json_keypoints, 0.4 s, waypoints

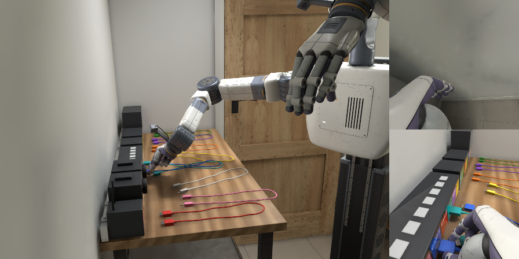R 499 -553 40, 48 -31 -82, -57 -82 -3, 9, tips 15 27 124, 16 57 126, 6 45 63, -10 43 56, -22 42 51. L 600 171 433, 0 0 -100, -100 0 0, 96, tips 15 12 123, 21 -106 124, 4 -106 125, -13 -107 122, -28 -104 102. Base. Camera 1104 463 551, -61 -74 -29, -77 64 -2
{"right": {"points": [441.1, -516.6, 137.9, 507.3, -541.7, 40.0, 491.0, -565.3, 39.1], "thumb": [15.1, 27.3, 123.9], "index": [16.5, 56.7, 125.6], "middle": [6.1, 45.1, 62.9], "ring": [-9.8, 43.1, 56.2], "little": [-21.9, 42.0, 51.1]}, "left": {"points": [600.1, 171.1, 553.2, 542.2, 170.9, 433.1, 658.2, 170.9, 433.2], "thumb": [15.1, 12.0, 123.1], "index": [21.1, -105.7, 124.2], "middle": [4.0, -106.2, 125.3], "ring": [-12.5, -106.9, 121.5], "little": [-28.1, -104.4, 102.2]}, "base": [0.0, 0.0, 0.000]}

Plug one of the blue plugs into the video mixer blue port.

{"right": {"points": [448.4, -520.2, 136.3, 512.3, -548.8, 38.4, 500.9, -565.3, 37.8], "thumb": [20.3, 54.8, 113.9], "index": [21.8, 29.3, 111.6], "middle": [6.1, 45.1, 62.8], "ring": [-10.0, 42.6, 56.0], "little": [-21.4, 41.6, 51.1]}, "left": {"points": [601.6, 170.3, 552.6, 543.6, 170.2, 432.6, 659.6, 170.3, 432.5]}}
